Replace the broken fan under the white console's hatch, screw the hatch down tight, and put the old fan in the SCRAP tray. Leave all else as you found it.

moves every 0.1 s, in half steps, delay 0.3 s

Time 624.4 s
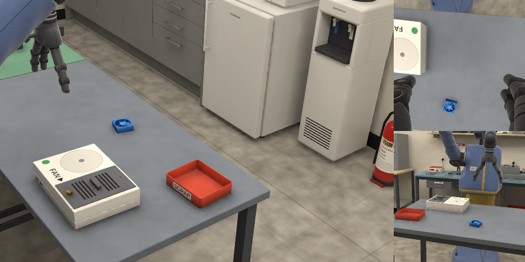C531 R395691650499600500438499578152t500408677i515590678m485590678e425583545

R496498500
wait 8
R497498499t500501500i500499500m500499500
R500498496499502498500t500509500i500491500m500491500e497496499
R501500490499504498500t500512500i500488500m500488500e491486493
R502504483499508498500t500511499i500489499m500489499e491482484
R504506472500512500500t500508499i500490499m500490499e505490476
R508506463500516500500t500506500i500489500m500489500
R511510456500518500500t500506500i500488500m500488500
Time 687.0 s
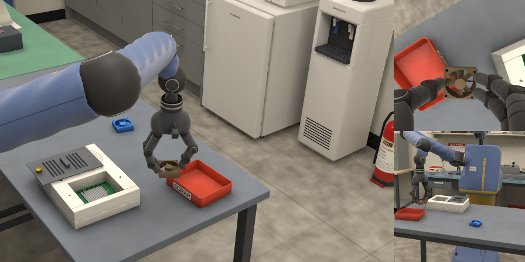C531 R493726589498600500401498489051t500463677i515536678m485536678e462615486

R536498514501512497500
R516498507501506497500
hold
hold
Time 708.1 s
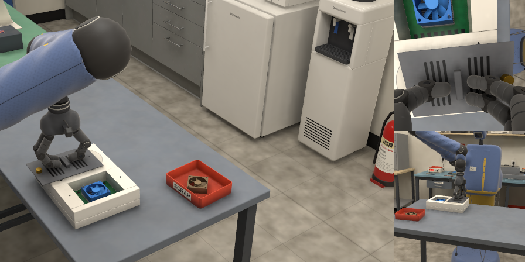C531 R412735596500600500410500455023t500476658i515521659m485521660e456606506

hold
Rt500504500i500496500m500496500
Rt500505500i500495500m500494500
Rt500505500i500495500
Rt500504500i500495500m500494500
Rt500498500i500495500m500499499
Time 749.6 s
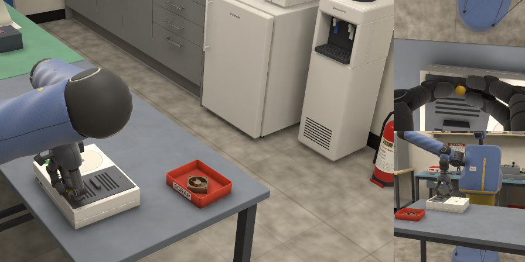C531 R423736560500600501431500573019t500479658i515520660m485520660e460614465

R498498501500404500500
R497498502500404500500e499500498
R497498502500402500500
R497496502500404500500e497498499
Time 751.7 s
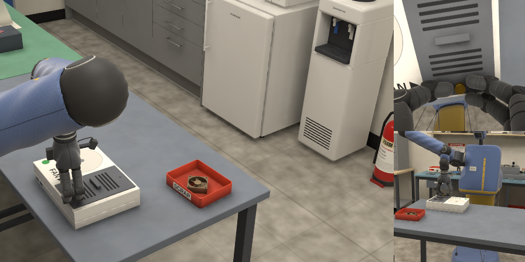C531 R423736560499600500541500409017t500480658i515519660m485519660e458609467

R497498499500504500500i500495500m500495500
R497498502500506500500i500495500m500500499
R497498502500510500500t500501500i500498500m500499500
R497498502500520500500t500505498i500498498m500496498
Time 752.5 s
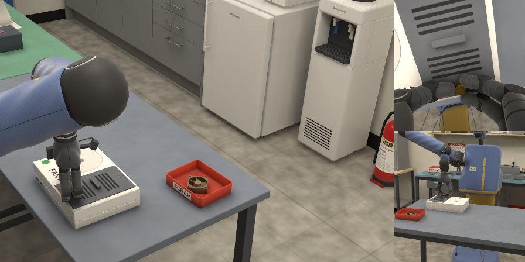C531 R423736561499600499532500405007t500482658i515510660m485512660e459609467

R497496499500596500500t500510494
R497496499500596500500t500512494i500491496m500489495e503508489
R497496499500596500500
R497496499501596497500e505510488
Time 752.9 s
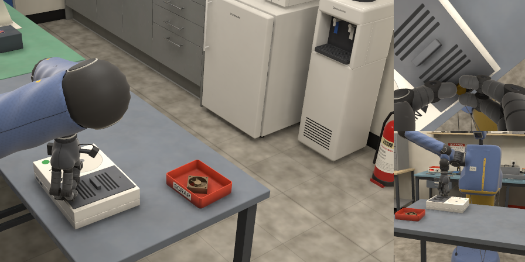C531 R423736561499600500477500403002t500485657i515509659m485510659e459610467

R497496499501596497500
R496496500500596500500e502508492
R496496500500594500500
R496496500499596498500e503508494
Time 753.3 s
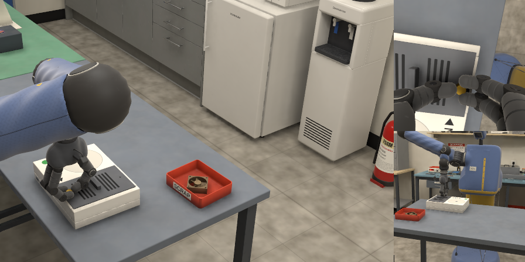C531 R424736560499600500424499435002t500485658i515508659m485509660e460612466

R496496500499596498500
R496496500499596498500e503506494
R496496500502596499500
R496496500502596499500e502508492
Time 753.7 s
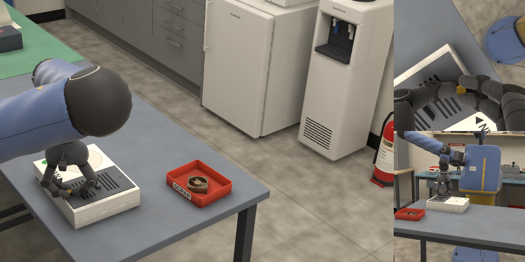C531 R424736560499600500400499510002t500484658i515508659m485509660e460613465

R496496500500594500500
R495496503499596498500e503504501
R495496503499596498500
R497496502500596500500e501506497
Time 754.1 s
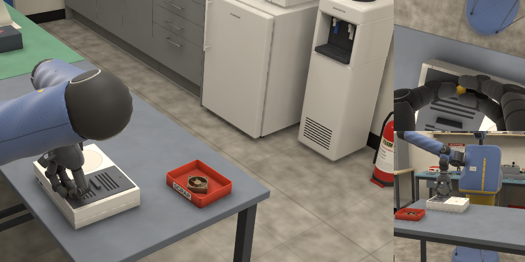C531 R424736560500600501431499572002t500484658i515508659m485509660e460614464

R497496502500596500500
R497496502501596497500e502506496
R497496502499594498500
R497496502500588500500e502506496
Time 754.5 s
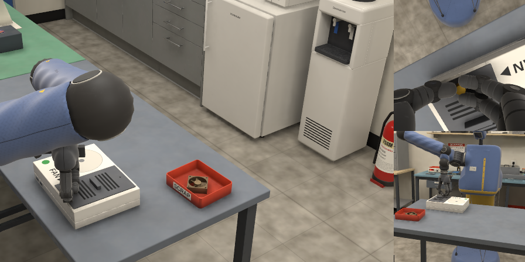C531 R423736560500600500495500600002t500484658i515508659m485509660e461615465

R497496502500556500500
hold
R499496503500504500500
hold
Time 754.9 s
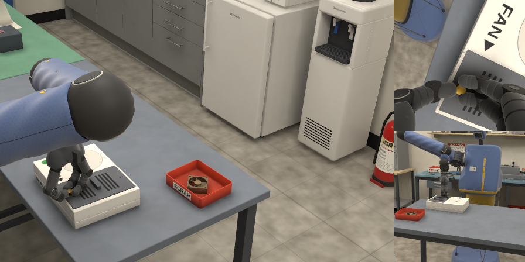C531 R423736560500600500560500580001t500485658i515507659m485509660e461615466

Ri500492495
R498496501500498500500t500508495i500497497m500495496
R498496501500494500500t500500499i500506500m500504499
R498494501500484500500t500495501i500512501m500510500
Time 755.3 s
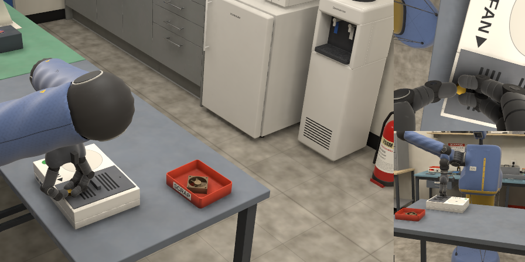C531 R423736560500600500567500574001t500485658i515507659m485509660e461615466

R498494501500470500500t500494501i500512501m500510500
R498496501500442500500t500494501i500510501m500509501e497498495
R498498501500420500500t500497500i500504500m500504500
R497496499500410500500t500499500i500501500m500501500
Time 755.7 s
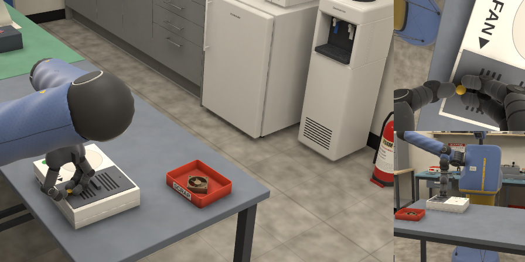C531 R423736560500600500561500579011t500482659i515515660m485515660e461615465

R497498499500408500500t500501500i500499500m500499500e499500494
R497498499500404500500t500501500
R498498501500406500500e498500497
R498498501500406500500
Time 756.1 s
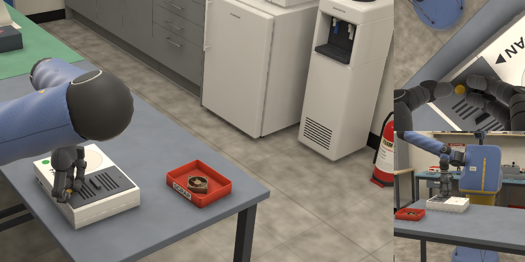C531 R423735560500600500506500600021t500478659i515521660m485521660e461615465

R498498501500406500500e498500497
R498498501500408500500
R498498501500438500500
R497498499500476500500
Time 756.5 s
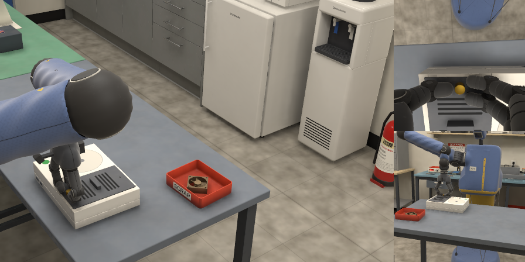C531 R423736560500600501440499580019t500479659i515520660m485520660e460614465

hold
hold
R498496504499500498500t500502500i500497500m500498500
Rt500505500i500495500m500495500
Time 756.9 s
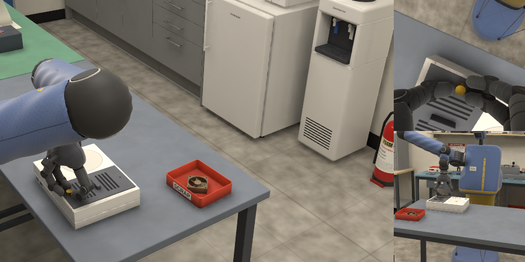C531 R424736560499600501415499553019t500479659i515520660m485520660e460614464

R499498503i500495500
R498498501500502500500t500504500i500495500m500495500
R497498499t500498500i500495500m500495500
R496498500500504500500i500495500m500495500
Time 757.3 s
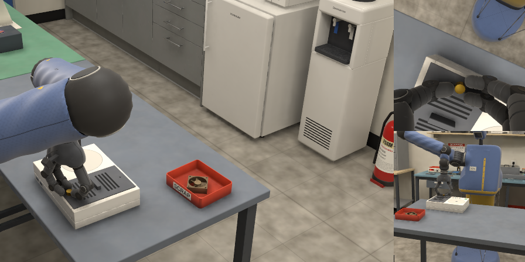C531 R424736560500600500415500553013t500481659i515517660m485517660e460613465

R496498500500506500500i500500499m500495500
R498498501500510500500m500495500
R498498501500520500500t500504498i500497498m500499499e500502496
R497498499500534500500t500509496i500493497m500496497
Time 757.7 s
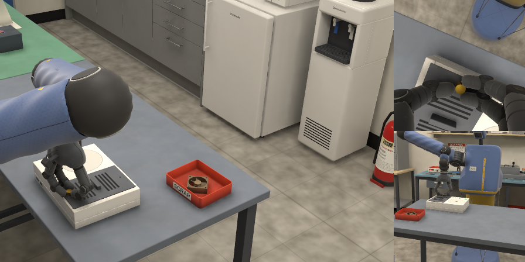C531 R424736560500600500417500555009t500481659i515512661m485511660e460614465

R497496499499560498500t500513493i500489495m500493495
R497496499501582497500t500514492i500488494m500490494e503506494
R497496499502590499500t500513492i500488494
R496496500500594500500t500513492i500488493e502506492
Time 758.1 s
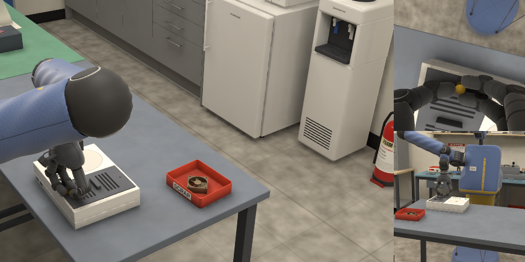C531 R424736560500600500430500571004t500483658i515511659m485508659e460614465

R496496500500594500500t500515491i500486493m500491495
R497496502499588498500t500515492e503504494
R498496501500556500500
R498498501500520500500
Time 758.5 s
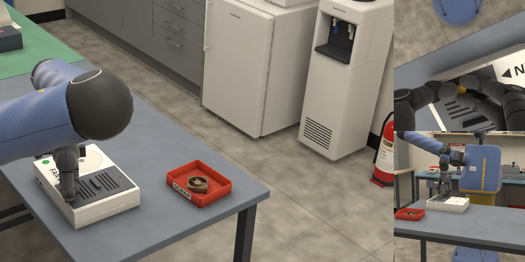C531 R424736560500600500489500599000t500485657i515509659m485505657e461615465

hold
hold
R498498501500530500500
R498498501500554500500
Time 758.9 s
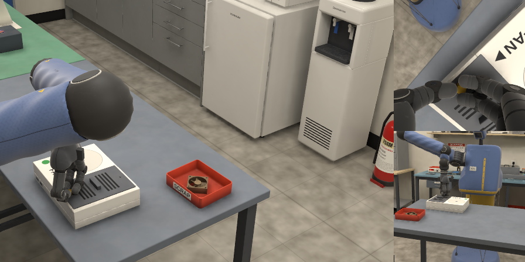C531 R423736560500600500522500598000t500485657i515508660m485506658e461615465

R498498501500542500500e501504495
hold
hold
hold
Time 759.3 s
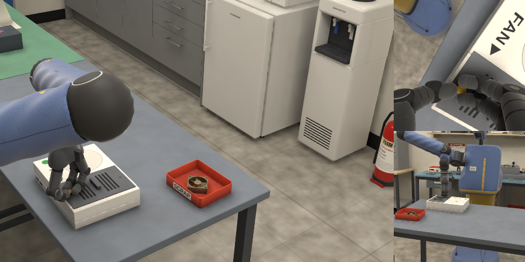C531 R423736559500600500544500590000t500486657i515507660m485507658e461616465

R498498501500530500500
R498498501502554499500
R498498501502542499500
R500498500500516500500
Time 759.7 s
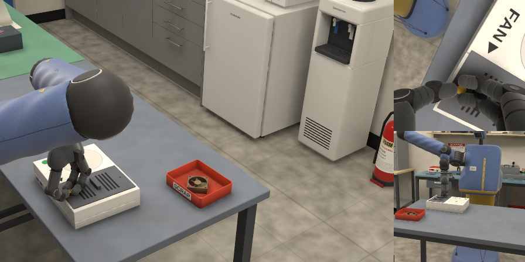C531 R423736560500600500548500588000t500486657i515507660m485507658e461615465

hold
hold
Rt500511493i500494494m500491495
Rt500499497i500507498m500504499
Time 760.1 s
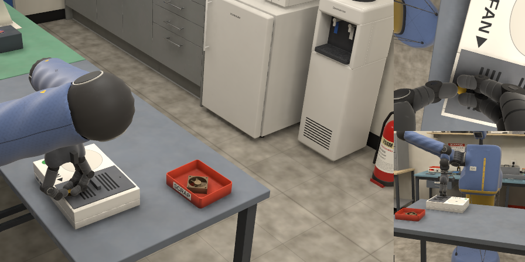C531 R423736560500600500568500574000t500486657i515506659m485509658e461616466

Rt500485501i500519500m500516501
Rt500480503i500525501m500523502
Rt500481504i500524502m500522502
Rt500491502i500514501m500512501
Ri500505500
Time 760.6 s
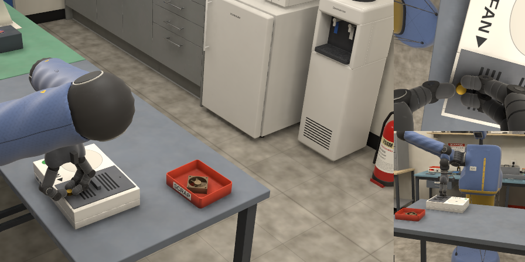C531 R423736560500600499568500573016t500478657i515516658m485517658e461616466

hold
Rt500501499i500499500
hold
hold
hold
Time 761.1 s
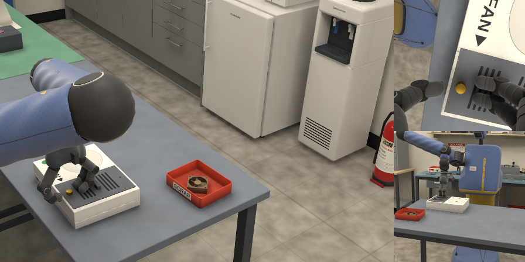C531 R423736560500600500568500573046t500465659i515533660m485533660e461616465

R497490502
R497478502e495490487
R497456499e487478482
R497428499e480466474
R497410502e476460470
R496404500e473458470
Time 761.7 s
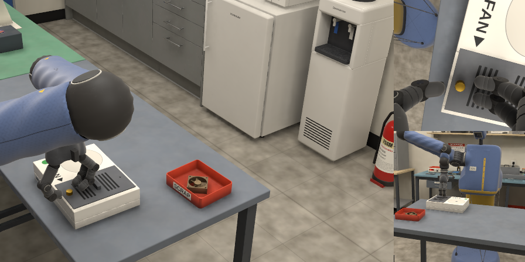C531 R423733560500600500568500573045t500466659i515533660m485533660e461615465

R496416500e471456475
R498438501e469450483
R498466501e477462488
Re489484493
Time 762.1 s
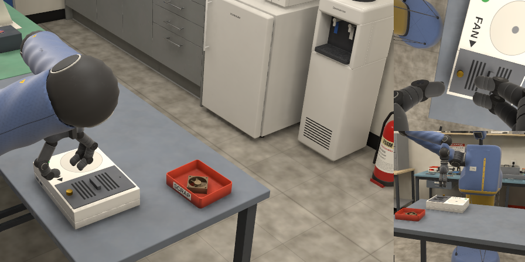C531 R423714560500600500568499573045t500466659i515533660m485533660e455605459

hold
R498498501
hold
hold
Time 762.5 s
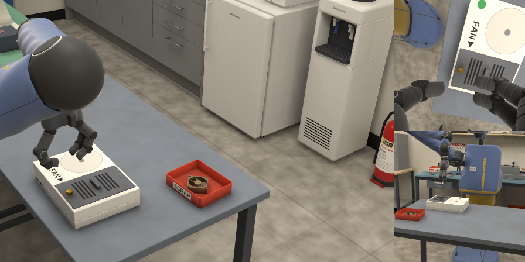C531 R423708560500600500568500574045t500466659i515533660m485533660e450597458

hold
hold
hold
hold
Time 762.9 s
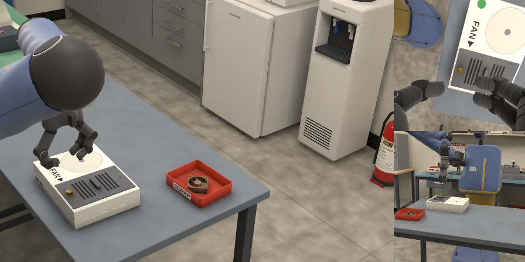C531 R423708560500600500568500573045t500466659i515533660m485533660e450597458

hold
hold
hold
hold
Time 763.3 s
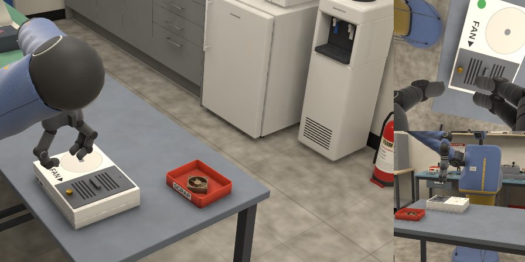C531 R423708560500600500568500573045t500466659i515533660m485533660e450597458

done
